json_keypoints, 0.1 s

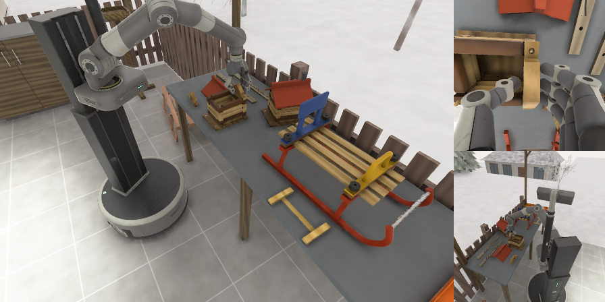R 519 453 161, 3 4 -100, 51 86 5, 31, tips 0 -28 176, 30 26 178, 0 26 178, -30 26 178. Base. Camera 1053 -654 867, -35 63 -69, 88 47 -2
{"arm": {"points": [515.5, 448.4, 280.8, 506.4, 431.2, 159.7, 532.4, 475.1, 162.3], "thumb": [0.0, -27.9, 175.8], "index": [30.3, 26.5, 178.2], "middle": [0.0, 26.5, 178.1], "ring": [-30.3, 26.2, 177.6]}, "base": [0.0, 0.0, 0.000]}

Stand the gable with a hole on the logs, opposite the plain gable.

{"arm": {"points": [515.6, 448.6, 286.6, 503.9, 427.0, 165.2, 535.0, 479.7, 168.3], "thumb": [0.0, -33.9, 175.8], "index": [30.3, 31.3, 177.9], "middle": [0.0, 31.3, 178.0], "ring": [-30.3, 31.1, 177.6]}}
